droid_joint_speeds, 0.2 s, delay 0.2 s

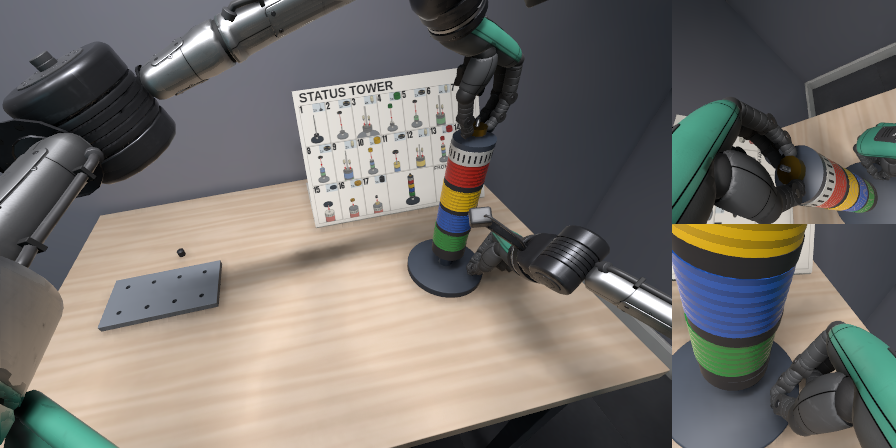R joints 67 32 -74 94 34 -55 79, 592 -5 791, 4 39 -92, 100 -7 1, 0, tips 13 42 123, 17 50 125, 6 45 63, -10 43 56, -22 42 51. L joints 107 32 -77 86 82 -72 19, 599 45 1059, 1 1 -100, -81 58 0, 19, tips 16 -30 124, 23 -65 125, 5 -62 124, -10 -40 63, -21 -40 56. Torso joints 202. Base. Head 25 33. Camera 155 38 1256, 66 35 -67, 41 -91 -7

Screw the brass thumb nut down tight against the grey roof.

[0.00, 0.00, 0.00, 0.00, 0.00, 0.00, 0.00, 1.00, 0.000, 0.000, 0.000, 0.000, 0.000, 0.000, 0.000, 0.000, 0.000, 0.000, 0.000, 0.000, 0.000, 0.000, 0.000, -0.04, -0.70, 0.33, -1.42, 0.72, -0.98, -2.48, 0.96, 0.000, 0.000, 0.000, 0.000, 0.000, 0.000, 0.000, 0.000, 0.000, 0.000, 0.000, -0.008, -0.005, -0.001, -0.004, 0.000, 0.000, 0.000, 0.00, 0.00, 0.00]
